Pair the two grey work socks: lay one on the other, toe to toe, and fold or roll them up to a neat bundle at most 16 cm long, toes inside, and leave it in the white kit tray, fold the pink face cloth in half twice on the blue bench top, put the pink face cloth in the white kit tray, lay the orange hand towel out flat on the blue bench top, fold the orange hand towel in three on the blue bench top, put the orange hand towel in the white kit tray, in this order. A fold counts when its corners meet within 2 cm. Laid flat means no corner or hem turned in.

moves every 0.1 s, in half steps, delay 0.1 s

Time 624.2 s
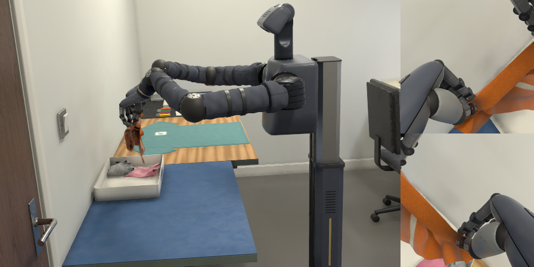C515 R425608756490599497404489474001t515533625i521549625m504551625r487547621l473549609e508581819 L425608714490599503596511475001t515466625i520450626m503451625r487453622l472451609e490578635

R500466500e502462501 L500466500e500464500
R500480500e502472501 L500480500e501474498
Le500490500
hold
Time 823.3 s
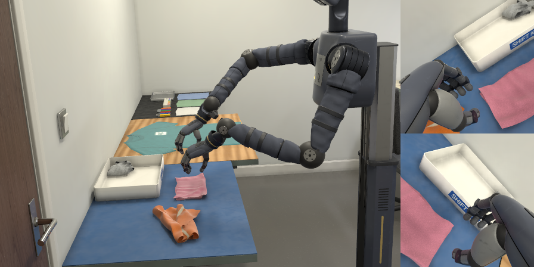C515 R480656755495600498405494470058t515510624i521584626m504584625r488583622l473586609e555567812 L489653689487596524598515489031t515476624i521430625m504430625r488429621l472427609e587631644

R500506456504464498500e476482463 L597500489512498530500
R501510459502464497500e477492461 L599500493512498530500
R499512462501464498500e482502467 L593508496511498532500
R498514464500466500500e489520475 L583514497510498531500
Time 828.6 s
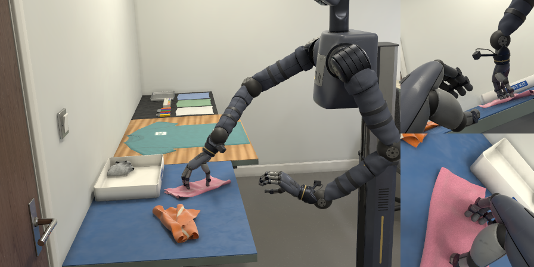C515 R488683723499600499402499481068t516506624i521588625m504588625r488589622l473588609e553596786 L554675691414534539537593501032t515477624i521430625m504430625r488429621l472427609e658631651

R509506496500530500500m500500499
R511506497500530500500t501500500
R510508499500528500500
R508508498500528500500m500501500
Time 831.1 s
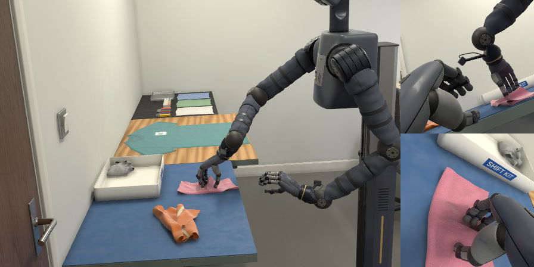C515 R501683721499600500406499535039t516522624i521575625m504577625r488572622l472573609e558606781 L554675691414534539537593501032t515477624i521430625m504430625r488429621l472427609e658631651

R522508501500502500500i500498500m500497500r500497500
R523510500l500497500
R521510500
R513510501t499497501i500499500m500499500r500499500
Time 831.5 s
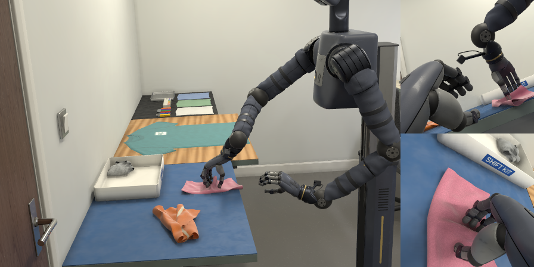C515 R505683721498600499407498535036t516523624i521573625m504574625r488568622l472570609e559607782 L554675691414534539537593501032t515477624i521430625m504430625r488429621l472427609e658631651

Rm500499500r500499500l500499500
R504510500
Rt499497500i500499500m500498500r500499500l500499500
R503508502r500499500l500499500
R503494502i500499500
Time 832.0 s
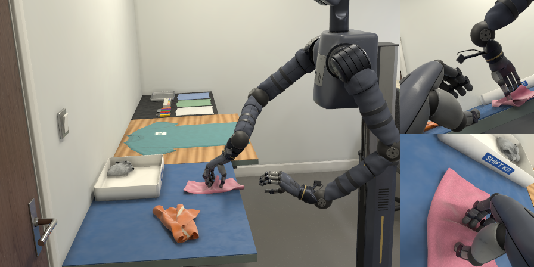C515 R506683721498600500407499535034t516523624i521572625m504572625r488567622l472569609e559607782 L554675691414534539537593501032t515477624i521430625m504430625r488429621l472427609e658631651

R503476502503500499500t499498501r500499500l500499500 L496502502e494502490
R505458503502498504500t499498501i500503500m500503500r500505500l500507500 L497504505e489504487
R513454505500496507500t500490500i500512500m500512500r500513500l500515500 L497504505e490502489
R527460513497490512500t500485500i500517500m500516500r500520500l500519500 L499504506
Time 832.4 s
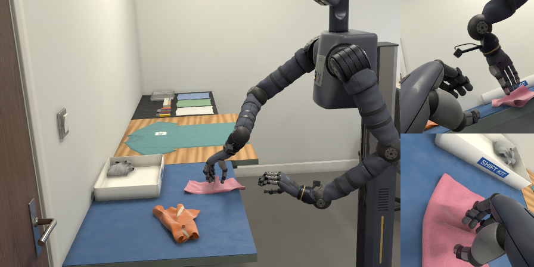C515 R508676722496600500406496534042t515519624i521575625m504575625r488571622l472575609e559605786 L553676692414534539537593501032t515477624i521430625m504430625r488429621l472427609e656632649

R541468522495486520500r500516500l501513500 L499504506
R551474528492482525500m500507500r500511500l501506500e527494569 L498502508499500502500
R556476528491480527500e531494569 L498502508
R556478528493480528500l500502499e536496565 L498502508
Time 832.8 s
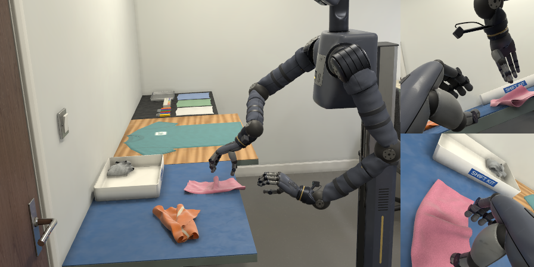C515 R517669727478597494405480522068t515506624i521588625m504588625r488588622l473589609e564603801 L552676693414534539537593501032t515477624i521430625m504430625r488429621l472427609e655632650

R557482526493480528500e539498560 L499504506
R552488526492482530500e542500555 L499504506499500502500
R550494525492482530500e543504546 L498504508
R547502523492484530500 L496504507501500503500
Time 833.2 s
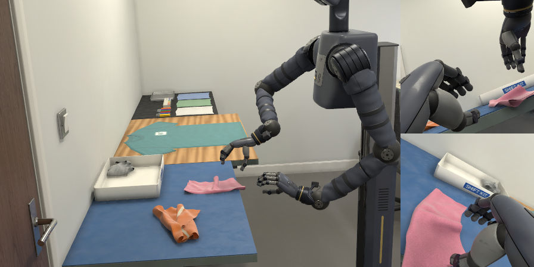C515 R528665732459590484409460511068t515505624i521588625m504588625r488589622l473587610e573603812 L552677695414533538536593501032t515477624i521430625m504430625r488429621l472427609e654633651

R545508522493484531500 L496506507
R543512521495484532500 L496506507
R542516520493486531500 L498504508499500502500
R539518521492486533500e528514507 L499504506
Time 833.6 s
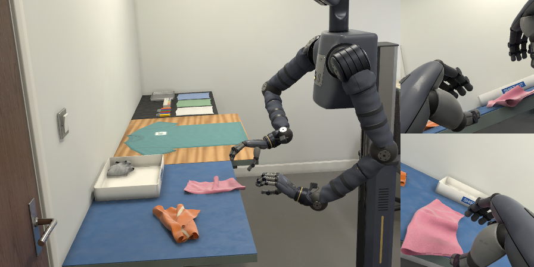C515 R537667736441577475420440503068t515505624i521588625m504588625r488589622l474587610e582606818 L551678697413532538534594501032t515477624i521430625m504430625r488429621l472427609e652634653

R537520519492486533500e522516501 L499504506
R537522517495486532500e521520496 L496506507501502503500
R535524516495488532500e519526488 L495506509
R528528512494490534500 L496506511501500503500
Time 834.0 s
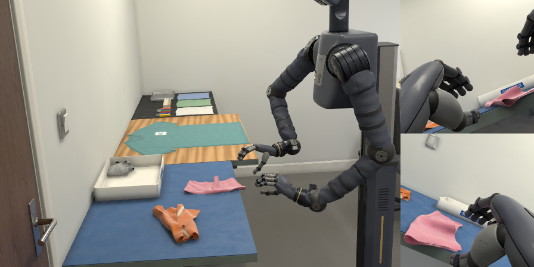C515 R544671740427559465437422499068t515505624i521588625m504588625r488589622l474587610e586610817 L550679698413530539533594501032t515477624i521430625m504430625r488429621l472427609e650634654

R524534507494490534500 L497506512
R520540502497492533500 L495506513
R513544498498496531500 L494506515499500502500
R506538497498498527500e526546448 L495504513
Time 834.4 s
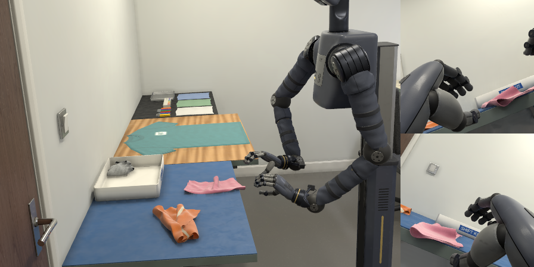C515 R548679741417538459459409499068t515505624i521588625m504588625r488589622l474587610e590620807 L549681701413529539532595501032t515477624i521430625m504430625r488429621l472427609e647635656

R504528498500498521500e528536461 L497504510
R503516499500498512500 L497502505e490504497
R503506499500500504500
L500500500500500500500
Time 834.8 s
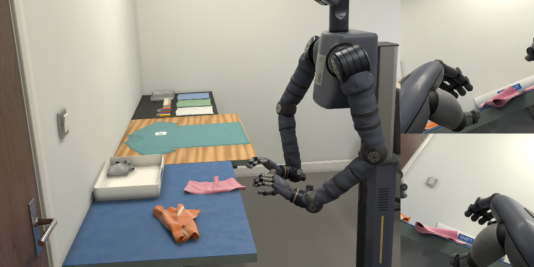C515 R549682740414528457469405499068t515505624i521588625m504588625r488589622l474587610e594625801 L549681703412529539531595501032t515477624i521430625m504430625r488429621l472427609e645636656

hold
Rt500503500i500497500m500498500r500498500l499501499
Rt500511500i500489500m500489500r500490500l499493499
Rt500512500i500488500m500488500r500489500l499492499
Rt500512500i500488500m500488500r500489499
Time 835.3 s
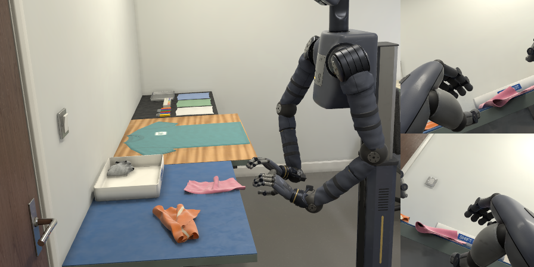C515 R549682740414528458469405499056t515511624i521582625m504582625r488584622l473582611e594625802 L549681703412529539531595501032t515477624i521430625m504430625r488429621l472427609e645636656

Rt500510500i500495500m500495500r500490499l499493499
Rt500502500i500495500m500495500r500495500l500495500
Rt500502500i500496500m500496500r500495500
Ri500498500m500499500l500498500
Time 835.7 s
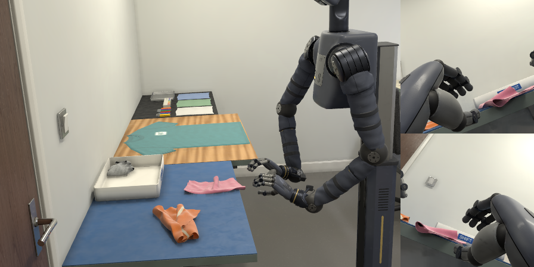C515 R549682740414529458469405499038t515521624i521573625m504573625r488573622l472574609e594625802 L549681703412529539531595501032t515477624i521430625m504430625r488429621l472427609e645636656

Rt500507499i500497500m500499500r500498500l500499500
Rt499500500i500499500
Rt500506499i500496499m500497499
Rt500499500i501500500m500499500
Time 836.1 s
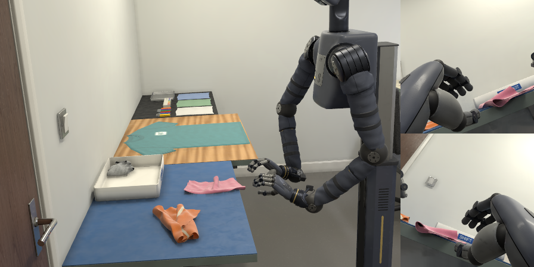C515 R549682740414529458469405499030t515525624i521569625m504570625r488571622l472573609e594625802 L549681703412529539531595501032t515477624i521430625m504430625r488429621l472427609e645636656

Ri500501500
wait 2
R492496498501504494500t500492500i500507500m500507500r500507500l500507500 L502500492502504501500
R482492494505510487500t500484500i500516500m500515500r500516500l500516500 L503502483502508501500
R473488491507514481500t500480500i500520500m500518500r500517501l500517499 L503502474504512500500
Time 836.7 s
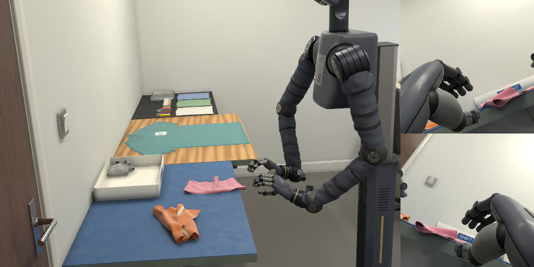C515 R547682740414532460466406499039t515520624i521574625m504574625r488574622l472576609e593624803 L549681702413528541531595500032t515477624i521430625m504430625r488429621l472427609e645636654

R468488491507516476500m500514500r500515500l501511499 L505500473506514501500
R468490488509514477500t500492500i500507500 L505500475504512500500
R468496488507512481500l500501500 L503500483503510499500
R469502486505510484500l500502499 L501500491
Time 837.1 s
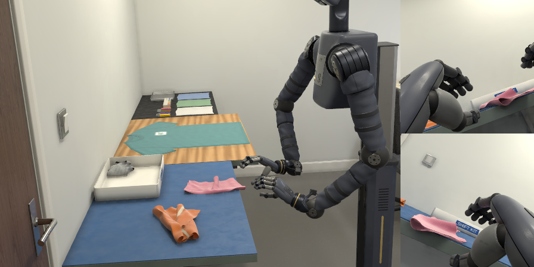C515 R541680738417548472451413498074t515503624i521591625m504591625r488592622l473591608e591621807 L550681697417526550531595501032t515477624i521430625m504430625r488429621l472427609e644636647

R469506486505508487500
R470506485506506490500 L501500498
R470508485506506490500
R469508486504506489500
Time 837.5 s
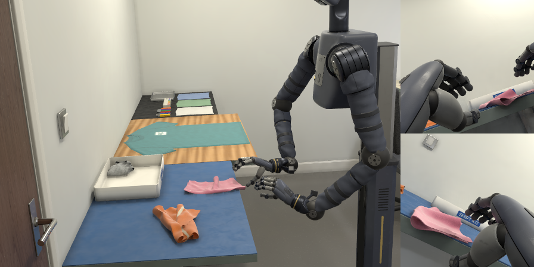C515 R534682735420557478442418498074t515502624i521592626m504591625r488592622l474590609e589621804 L550681696418526551531595501032t515477624i521430625m504430625r488429621l472427609e644636646

R470508487504506489500
R477512489503506490500e485502482
R483518493503504495500
R491520495
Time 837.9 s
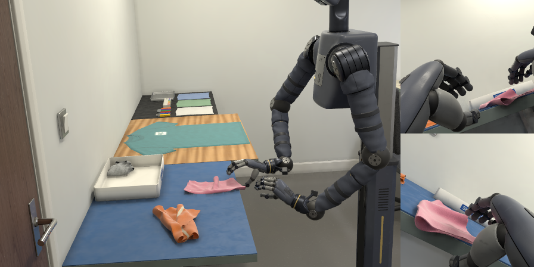C515 R528685733424563484436423498074t515502624i521592626m504591625r488592622l474590609e586622801 L550681696418526551531595501032t515477624i521430625m504430625r488429621l472427609e644636646

R498522499
R502522501
R500518500
R500510500
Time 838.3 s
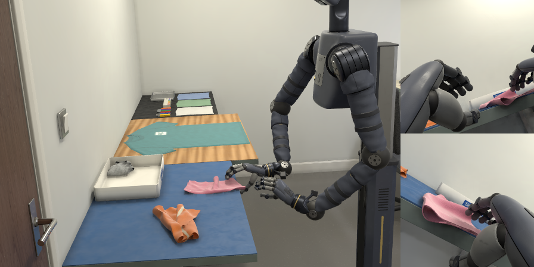C515 R527690733424563484436423498074t515502624i521592626m504591625r488592622l474590609e587624798 L550681696418526551531595501032t515477624i521430625m504430625r488429621l472427609e643636646

R500504500
hold
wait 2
R500502500
hold
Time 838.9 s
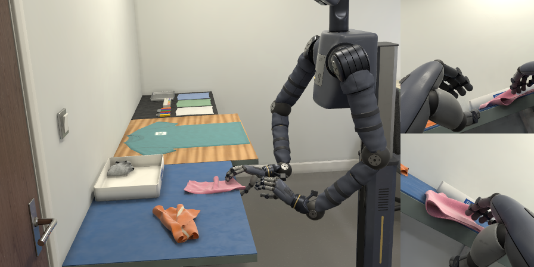C515 R527691732424563484436423498074t515502624i521592626m504591625r488592622l474590609e587624797 L550681696418526551531595501032t515477624i521430625m504430625r488429621l472427609e643636646

R500504500
hold
hold
hold
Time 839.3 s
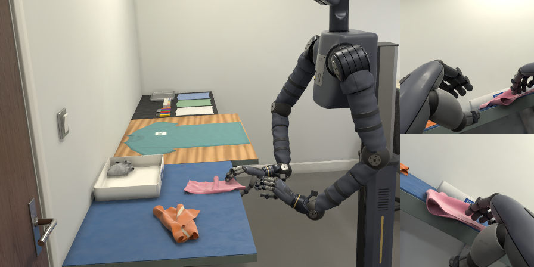C515 R527691733424563484436423498074t515502624i521592626m504591625r488592622l474590609e587624797 L550681696418526551531595501032t515477624i521430625m504430625r488429621l472427609e643636646

R504502498500504500500
R511502493500508500500
R515502490500510500500
R517502491500512500500
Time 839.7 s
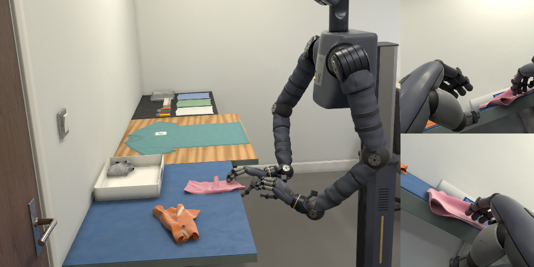C515 R529692731424563488436423501074t515502624i521592626m504591625r488592622l474590609e589626795 L550681696418526551531595501032t515477624i521430625m504430625r488429621l472427609e643636646

R517504491501512498500
R516504489498510499500
R516504489500510500500
R518506490500512500500
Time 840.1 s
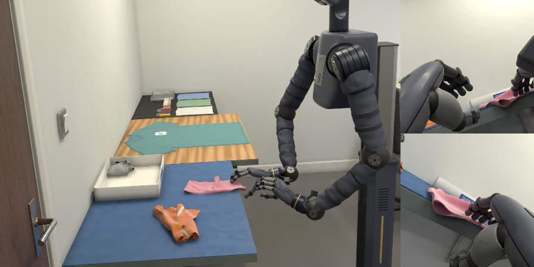C515 R533692729423564494436423507075t515502624i521592626m504592625r488593622l474590609e592629791 L550681696418526551531595501032t515477624i521430625m504430625r488429621l472427609e643636646

R515504490500512500500r500499500
R515504490500510500500
R513504494500508500500i500499500r500498500
R506504497m500497500
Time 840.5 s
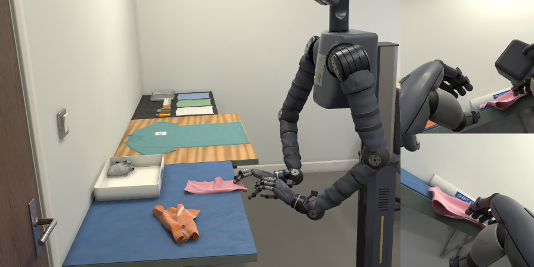C515 R536693728422563500437423512076t515502624i521592625m504593625r488593622l474590609e594631787 L550681696418526551531595501032t515477624i521430625m504430625r488429621l472427609e643636646

R503504499499502497500r500497500
R500504500m499496500
Ri500498500
R499500502498496499500m499495500r500496500 L499502497502502501500
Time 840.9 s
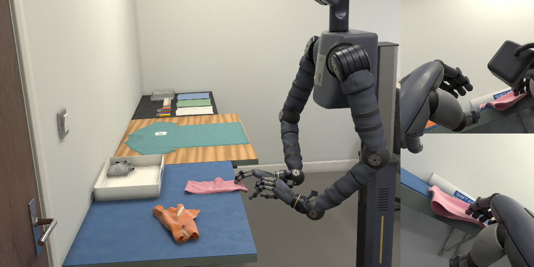C515 R536693728423563501437423512076t515502624i521592625m504593625r488593621l474590609e595631786 L551681696418526551531595501032t515477624i521430625m504430625r488429621l472427609e643636646

R498492503496490500500m500495500 L497506494502504501500
R494488506494486499500 L495506488500504500500
R489486507494486499500r500499500 L495506488500504500500
R483488506496488500500i500501500m500501500r500501500 L498506492503504499500
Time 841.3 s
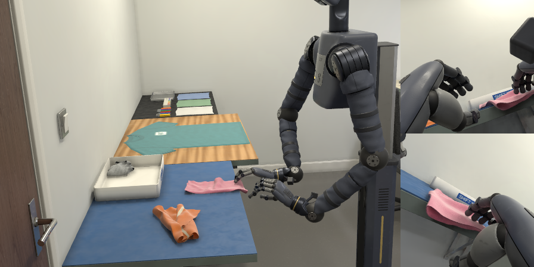C515 R535691728423564492436424510073t515502624i521591625m504589625r488590621l474590609e593629792 L550683694419526553531595501032t515477624i521430625m504430625r488429621l472427609e641636644

R478496506497492501500m500502500r500502500
R478504506499496502500
R485508503500496500500m500502500
R493510500
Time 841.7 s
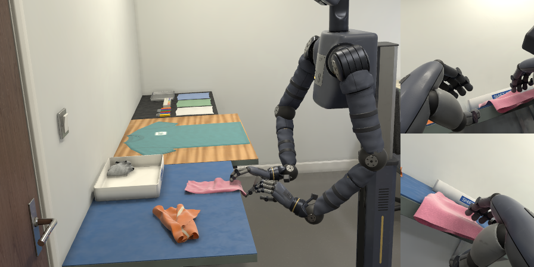C515 R531691729423563488436424508074t515502624i521591625m504590625r488591621l474590609e591628793 L550683693420525554531595501032t515477624i521430625m504430625r488429621l472427609e640636644

R497512501500500500500
R500510500
R500506500
hold
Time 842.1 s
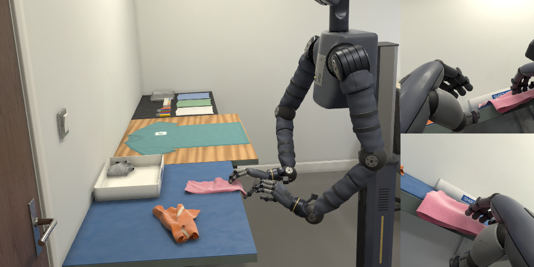C515 R530692729423563488436424507075t515502624i521591625m504593625r488593621l474590609e591628792 L550683693420525554531595501032t515477624i521430625m504430625r488429621l472427609e640636644

Rm500498500
Rm500497500
Rr500498501
Rm500496501l499503499
hold
R500504500r500497500
Rm501496500
Rm501495500
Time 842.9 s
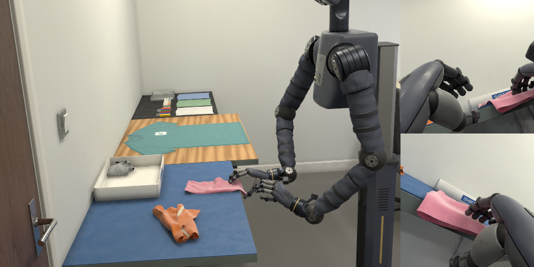C515 R530692729423563488436423507075t515502624i521591625m504593625r488593622l473592608e591628792 L550683693420525554531595501032t515477624i521430625m504430625r488429621l472427609e640636644

hold
Rr499497500
Rm500495500
R504504498r499497500
R509504496499504497500m500494500
R513504494499506497500
R516504493499506497500m500494500
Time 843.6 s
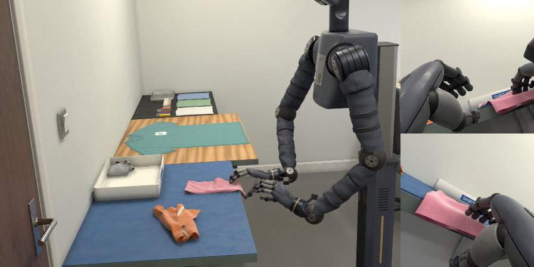C515 R532692729423563490436423509075t515502624i521591625m504593625r487592621l473592608e592629791 L550683693420525554531595501032t515477624i521430625m504430625r488429621l472427609e640636644

R517504494501506498500r500497500
R517504494501506498500
R515506495498506499500m500494500
R515506495498506499500
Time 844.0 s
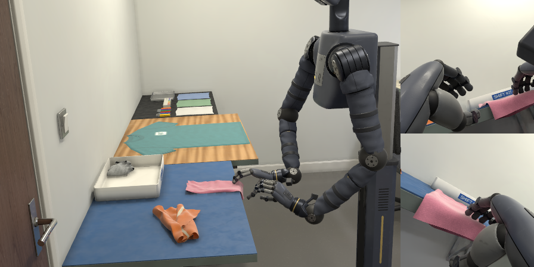C515 R535692727422563493437423512075t515502624i521591625m504592625r487592621l473592608e594630789 L550683693420525554531595501032t515477624i521430625m504430625r488429621l472427609e640636644

R514506496m500493500r500497501
hold
hold
hold
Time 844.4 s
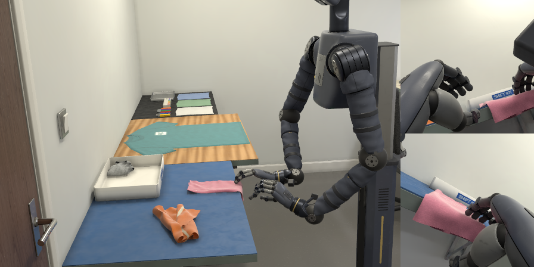C515 R536692727422562494437423513075t515502624i521591625m504592625r487592622l473592608e595631788 L550683693420525554531595501032t515477624i521430625m504430625r488429621l472427609e640636644

Rr500496500
Rm500492500
hold
hold
